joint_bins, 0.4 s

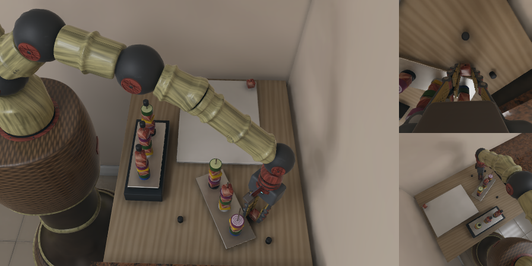R joints 23 47 43 38 -8 56 -54, 689 -307 35, -11 -8 -99, 59 -81 0, 29. Torso joints 354. Base. Camera 439 -770 1138, 9 58 -81, 99 -13 1

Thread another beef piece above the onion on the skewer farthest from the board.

121 129 121 127 110 144 131 51 128 128 128 128
